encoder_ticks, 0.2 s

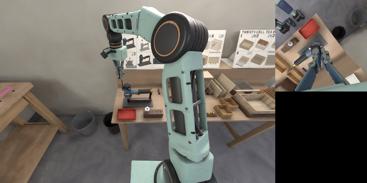R joints -10 31 29 70 -15 83 59, 520 253 1105, 0 -1 -100, 37 93 -1, 3. Torso joints 332. Base. Camera 1 136 1472, 72 1 -70, 2 -100 0
1940,2402,2379,2847,1877,2990,2717,3,332,0,0,2048

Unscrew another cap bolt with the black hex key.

1988,2421,2461,2847,1831,2999,2403,0,332,0,0,2048
